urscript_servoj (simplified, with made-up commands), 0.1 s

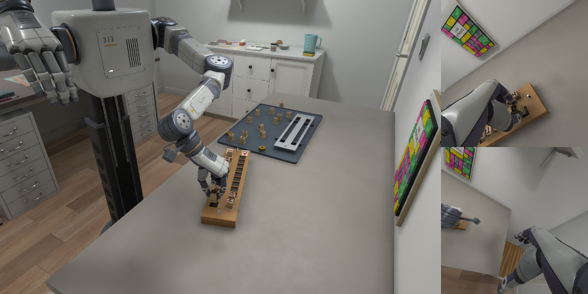R joints 99 74 -63 120 -97 93 -137, 469 -328 1261, 0 0 -100, 100 0 0, 96, tips 15 -12 123, 21 106 124, 4 106 125, -13 107 122, -28 104 102. L joints 75 -3 -94 65 41 -90 105, 619 -55 928, 0 0 -100, -84 -54 0, 5, tips 15 -32 124, 16 -60 125, 7 -45 63, -10 -42 56, -22 -42 51. Torso joints 771. Base. Camera 1046 -487 1434, -59 63 -50, 73 69 1
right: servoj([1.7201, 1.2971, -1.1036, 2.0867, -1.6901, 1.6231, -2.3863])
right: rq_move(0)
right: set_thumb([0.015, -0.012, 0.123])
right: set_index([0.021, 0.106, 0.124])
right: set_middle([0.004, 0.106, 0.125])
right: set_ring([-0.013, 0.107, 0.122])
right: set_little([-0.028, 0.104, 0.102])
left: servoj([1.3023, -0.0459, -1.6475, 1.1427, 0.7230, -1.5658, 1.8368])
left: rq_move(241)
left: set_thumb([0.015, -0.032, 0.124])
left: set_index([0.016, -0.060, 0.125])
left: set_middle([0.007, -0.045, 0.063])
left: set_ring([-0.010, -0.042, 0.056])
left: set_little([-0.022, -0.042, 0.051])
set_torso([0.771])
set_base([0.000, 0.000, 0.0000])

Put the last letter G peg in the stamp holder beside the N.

right: servoj([1.7197, 1.2994, -1.1031, 2.0873, -1.6890, 1.6217, -2.3870])
left: servoj([1.2860, -0.0498, -1.6547, 1.1275, 0.7088, -1.5487, 1.8407])
left: rq_move(255)
left: set_thumb([0.016, -0.048, 0.118])
left: set_index([0.018, -0.045, 0.119])
left: set_middle([0.007, -0.044, 0.063])
set_base([0.000, 0.000, 0.0001])
